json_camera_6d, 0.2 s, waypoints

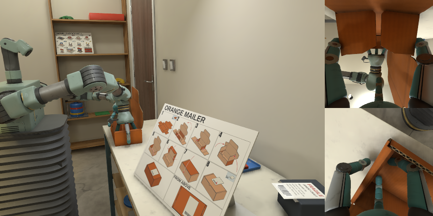R -179 167 1192, 13 99 3, -28 1 96, 51, tips 0 -31 147, 28 15 145, -32 19 147. L -232 57 1349, 31 53 -79, 77 34 54, 142, tips 0 88 144, 78 -46 142, -68 -39 147. Base. Camera 451, -2 -97 -23
{"right": {"position": [-0.179, 0.167, 1.192], "rotation": [-0.952, 0.136, -0.274, -0.275, 0.005, 0.961], "gripper": 0.051, "thumb": [0.000, -0.031, 0.147], "index": [0.028, 0.015, 0.145], "middle": [-0.032, 0.019, 0.147]}, "left": {"position": [-0.232, 0.057, 1.349], "rotation": [-0.554, 0.776, 0.302, 0.771, 0.342, 0.537], "gripper": 0.142, "thumb": [0.000, 0.088, 0.144], "index": [0.078, -0.046, 0.142], "middle": [-0.068, -0.039, 0.147]}, "base": [0.000, 0.000, 0.000]}

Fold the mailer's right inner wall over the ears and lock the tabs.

{"right": {"position": [-0.181, 0.169, 1.194], "rotation": [-0.952, 0.136, -0.275, -0.278, -0.002, 0.961], "gripper": 0.055, "thumb": [0.000, -0.031, 0.147], "index": [0.037, 0.022, 0.149], "middle": [-0.027, 0.016, 0.147]}, "left": {"position": [-0.232, 0.057, 1.349], "rotation": [-0.554, 0.777, 0.300, 0.771, 0.343, 0.536], "gripper": 0.140, "thumb": [0.000, 0.083, 0.146], "index": [0.073, -0.041, 0.145], "middle": [-0.067, -0.039, 0.148]}, "base": [0.000, 0.000, 0.000]}
